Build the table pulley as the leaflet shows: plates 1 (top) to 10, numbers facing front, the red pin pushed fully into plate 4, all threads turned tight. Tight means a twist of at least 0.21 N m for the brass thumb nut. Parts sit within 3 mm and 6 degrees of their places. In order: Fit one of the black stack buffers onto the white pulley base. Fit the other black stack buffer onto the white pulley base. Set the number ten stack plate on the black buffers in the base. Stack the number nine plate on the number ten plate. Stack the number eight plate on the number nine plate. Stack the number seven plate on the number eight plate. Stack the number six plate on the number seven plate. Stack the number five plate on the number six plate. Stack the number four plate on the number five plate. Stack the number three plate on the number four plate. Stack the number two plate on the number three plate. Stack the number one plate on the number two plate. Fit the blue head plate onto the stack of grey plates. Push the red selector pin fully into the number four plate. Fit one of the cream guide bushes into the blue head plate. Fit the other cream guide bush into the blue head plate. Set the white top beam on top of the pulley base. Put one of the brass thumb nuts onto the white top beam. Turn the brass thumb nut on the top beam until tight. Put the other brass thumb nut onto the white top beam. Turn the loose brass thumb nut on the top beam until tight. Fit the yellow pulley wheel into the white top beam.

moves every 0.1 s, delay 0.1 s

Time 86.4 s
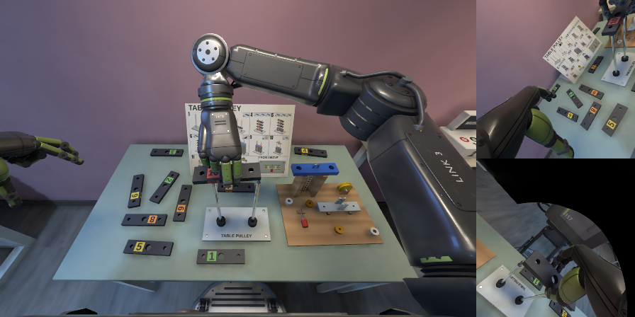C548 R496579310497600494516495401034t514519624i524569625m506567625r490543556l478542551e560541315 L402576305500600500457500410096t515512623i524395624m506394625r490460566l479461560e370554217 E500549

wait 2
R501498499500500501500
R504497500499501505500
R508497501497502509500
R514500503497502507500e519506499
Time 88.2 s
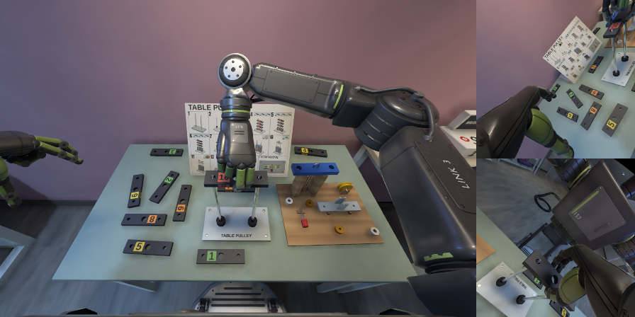C548 R502587312488599491515493401034t514519624i524569625m506566625r490543556l478542551e569547314 L402575305500600500457500410096t515512623i524395624m506394625r490460566l479461560e370554217 E500549

R501501499
R501502499
R501501499
hold
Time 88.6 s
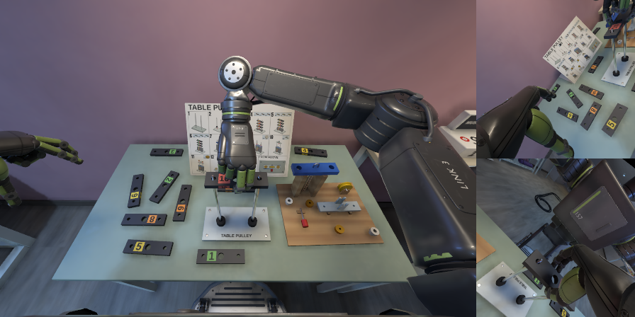C548 R502588311487599491516493402034t514519624i524569625m506566625r490543556l478542551e569548314 L402575305500600500457500410096t515512623i524395624m506394625r490460566l479461560e370554217 E500549

hold
Rt504530492
hold
R501499499
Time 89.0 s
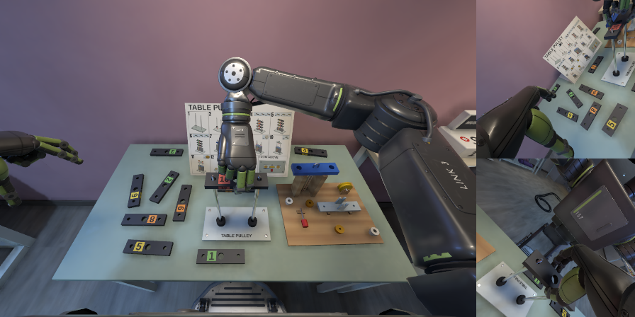C548 R502588311487599490516493402034t515519624i524569625m506566625r490543556l478542551e569549314 L402575305500600500457500410096t515512623i524395624m506394625r490460566l479461560e370554217 E500549

R501504499
R501512499
R501524499
R502535499e500516500
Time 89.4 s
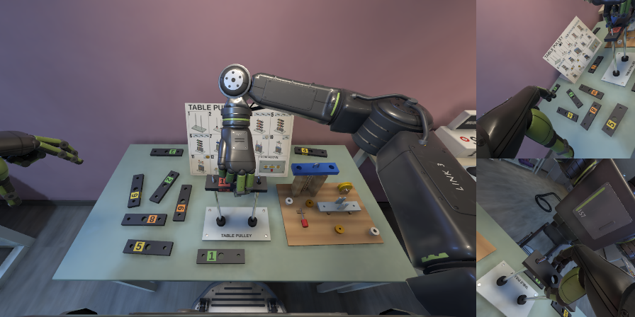C548 R502595311487599490516492402034t515519624i524569625m506566625r490543556l478542551e570552315 L402575305500600500457500410096t515512623i524395624m506394625r490460566l479461560e370554218 E500549

R502542500e500520499
R502544500e497524499
R502544500e498523498
R502547500e495523498
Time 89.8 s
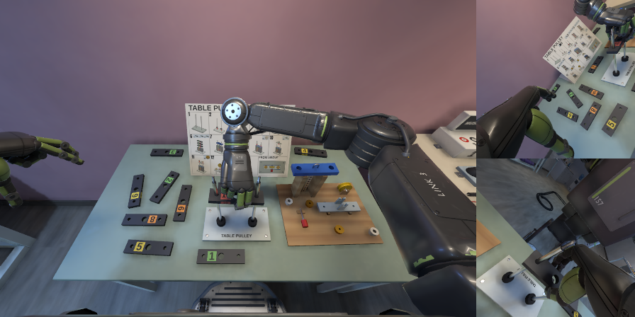C548 R502611311487599490516492402034t514519624i523569625m506566625r490543556l478542551e570560314 L402576305500600500457500410096t515512623i524395624m506394625r490460566l479461560e370554218 E500549

R502547500t503530492m499486495e495524497
R502546500e494525496
R501546500e492523496
R501542500e491520496
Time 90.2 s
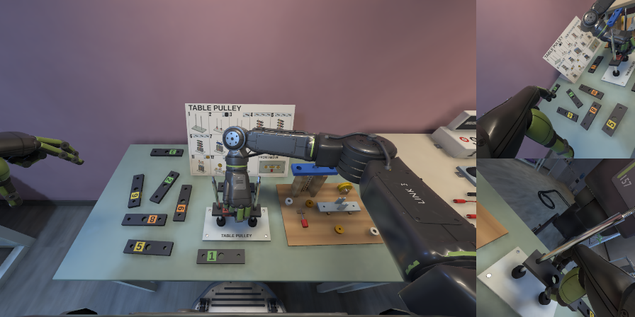C548 R502634311487599490516492402034t514519624i523570625m506566625r490543556l478542551e567572312 L402576305500600500457500410096t515512623i524395624m506394625r490460566l479461560e370554217 E500549

R501535499e492517496
R502526499e493514497
R502516500e495509498
R501508500e497504499
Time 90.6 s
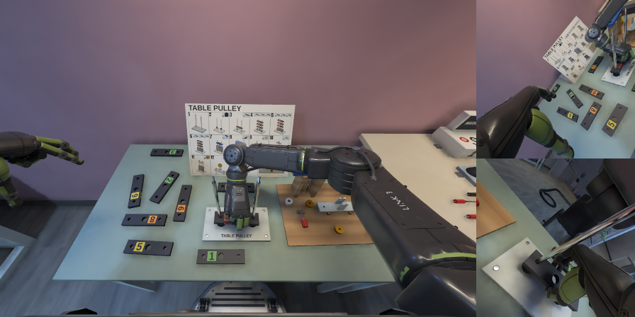C548 R502647311487599490516492402034t514519624i523570625m505566625r490543556l478542551e565578311 L402576305500600500457500410096t515512623i524395624m506394625r490460566l479461560e370554217 E500549

hold
R501498499i499486497m500484493
hold
hold
R501499499t502515497i499493498m500492497
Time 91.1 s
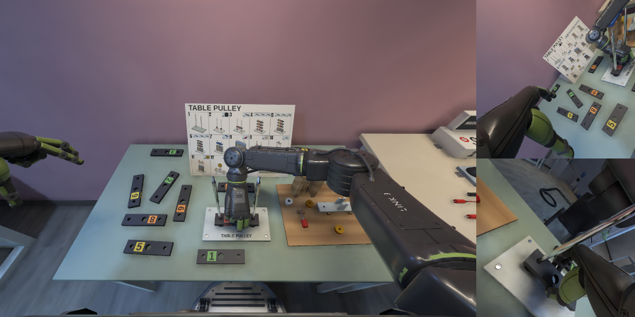C548 R502648311487599491516493402034t514519624i524570625m506566626r490543556l478542551e565579310 L402576305500600500457500410096t515512623i524395624m506394625r490460566l479461560e370554217 E500549

Rt499500500i499500500m499500500
Rt500498500i500502500m499502500
Rt500496500i500504500m499504500
Rt500492500i500510500m500514499r500499502l500499501
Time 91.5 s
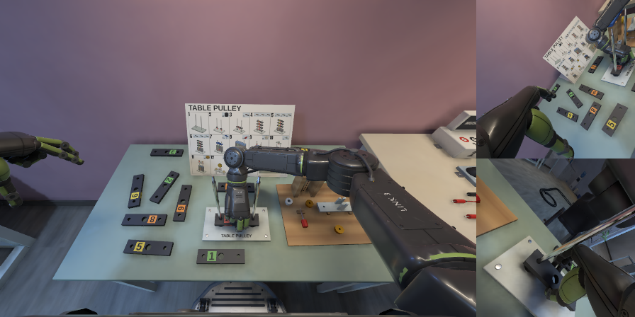C548 R502648311487599491516493402039t514517624i523572625m505569626r490543556l478542551e564579311 L402576305500600500457500410096t515512623i524395624m506394625r490460566l479461560e370554217 E500549

Rt501492500i500510500m501514499r500500504l500500503
Rt501497500i500505500m501509499r500498506l500499503
Rt501501500m501502500r500499503l501498506
Rt500503500m500499500r500497504
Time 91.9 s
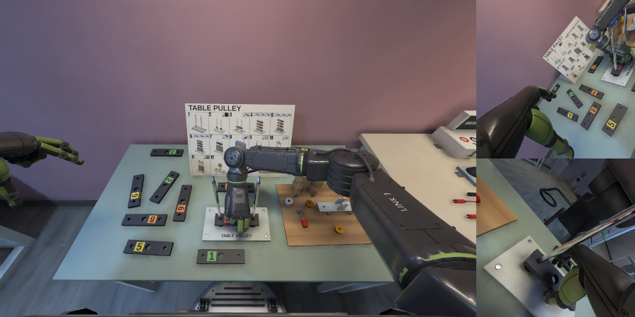C548 R502648311487599491516493402055t515511624i523580625m506582625r490541561l478540555e564579311 L402576305500600500457500410096t515512623i524395624m506394625r490460566l479461560e370554217 E500549

Rr500498503l500500503
Rr500499503l500500502
Rr500500502
hold
R501494499500500499500r500501501 L504499502500498500500t500489501i500515501m500512500
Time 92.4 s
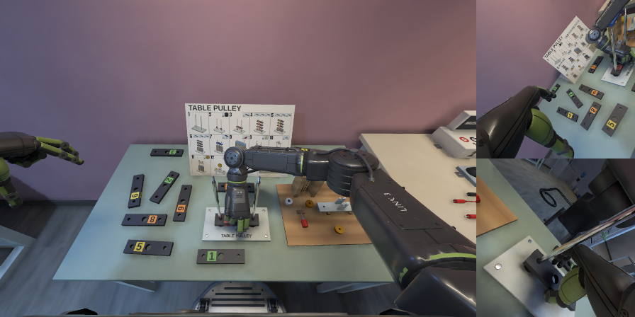C548 R502648311487599491516493402053t515513624i523580625m506581625r490540565l478540559e564579311 L402576305500600500457500410096t515512623i524395624m506394625r490460566l479461560e370554217 E500549

R502485499500500498500 L509500508500494500500
R502470500500500497500 L517503517500486501500t500487501i500513500m500512500
R502453500500500497500e503473508 L526506527500478501500t500488500i500510500m500512500
R502440500500500497500 L530510531500473501500t500488500i500505500m500512500
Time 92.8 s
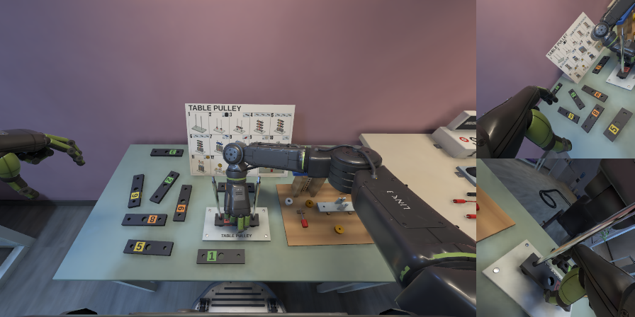C548 R502639312490599490515492402053t515513624i523580625m506581625r490540566l478539559e566572313 L407577311499600499471499404076t515500624i524410625m506407625r490460566l479461560e368552227 E500549

R502435500 L530515530500470501500t500495500i500505500m500505500
R502434499e504467505 L528520526501468501500t500496500i500503500m500504500
R502433498e505465503 L526524522502468500500t500497500r500500499l500500499
R502433498500500500500e502465502 L524525519501469500500t500488499i499505500m500506499r500500497l500500498
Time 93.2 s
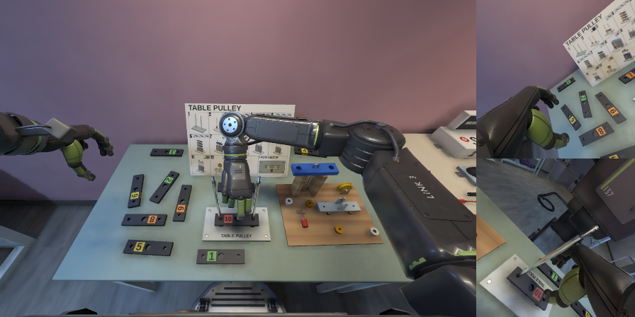C548 R503614312492599491515492401053t515513624i523580625m506581625r490541566l478539559e568561314 L417583322498600499510499401061t515491624i524416625m506415625r490460566l479461560e368550245 E500549

R501433498e498467501 L524526517500469501500t500497500i500502500m500502500r500500499l500500499
R504438498500502500500e501468499 L526527514500468501500t500501500i500499500r500500501
R509448498500507500500e509474497 L528528510500468501500i500498500m500498500l500500501
R518464497500514500500e524483493 L529529506500468501500r500500501e537509556
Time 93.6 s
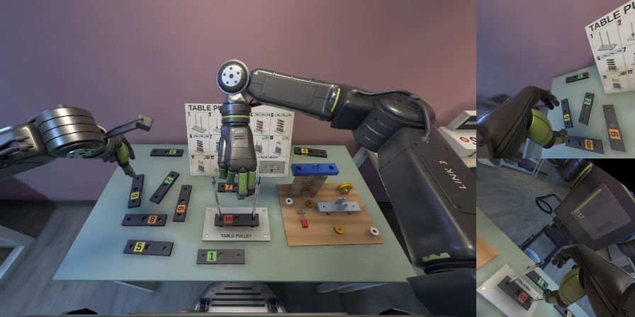C549 R504586311492599491514493401053t515513624i523580625m506581625r490541566l478539559e569546314 L428595330498600499554500416052t515486624i524419626m506419625r490460565l479461559e376553272 E500549

R528481497500522500500e541492489 L530529504500468501500e540501553
R535493496500527499500e551497483 L530528503500469501500e544496546
R537497495500529499500 L529528503500470501500e545494541
R536499495500530499500 L524529502500475501500e538495531
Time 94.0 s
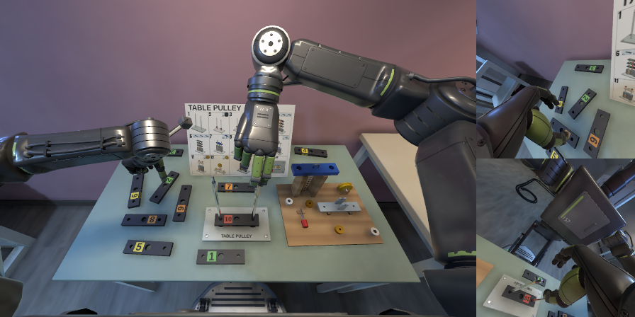C549 R516576310491599495479493402053t515513624i523580625m506581625r490541566l478539559e591541306 L441610333497600498589501454056t515488624i523418626m506418625r490460566l478461559e397554299 E500549

R536499495500530499500 L516529501500482501500e529498521
R536499495500530499500 L509525500500489500500e520499513
R535499496500530499500 L503517499e510499506
R535499496500530499500 L500509499e503497502
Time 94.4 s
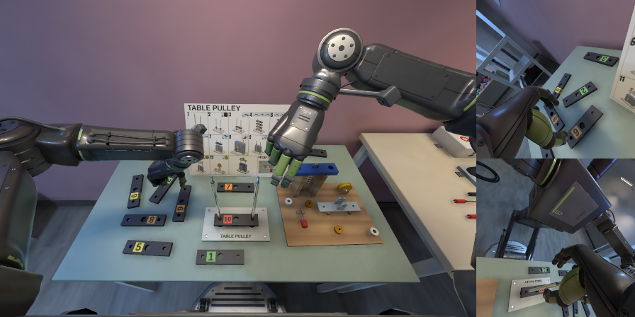C549 R529576309491600499443494418053t515513624i523580625m506581625r490541566l478539559e608542295 L447621333497600497597503476056t515488624i523418626m506418625r490460566l478461560e405554304 E500549

R535499496500530499500 Le502498501
R536498496499530499500
R535499496499530499500
R535499496499530499500
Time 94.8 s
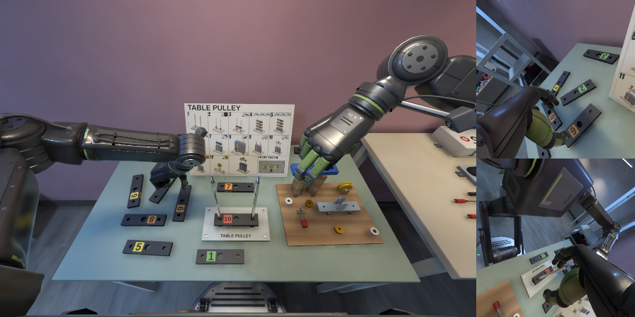C549 R547576308493600502410495457053t515513624i523580625m506581625r490541566l478539559e627544270 L447623334497600497597502476056t515488624i523418626m506418625r490460566l478461560e406552305 E500549

R535499496499530499500
R534498496499530499500
R534498496499529498500
R534499496499529498500
